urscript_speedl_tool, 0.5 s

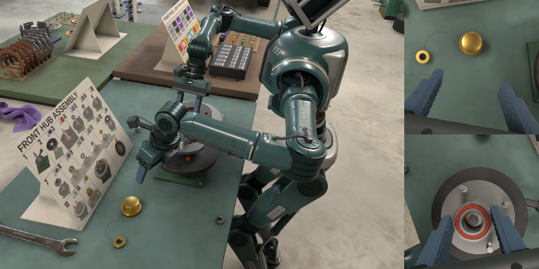R -14 625 998, -15 91 -39, -93 1 38, 47. L -100 649 751, -28 94 19, 56 0 83, 69. Base. Camera 845, 3 57 82, 100 -6 0

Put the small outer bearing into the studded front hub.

speedl(in_tool([-0.019, -0.001, 0.041, 0.00, 0.00, 0.00]), a=5) # right
rq_move(172) # right
speedl(in_tool([0.000, 0.000, 0.000, 0.00, 0.00, 0.00]), a=5) # left
rq_move(94) # left
set_base([0.000, 0.000, 0.000])
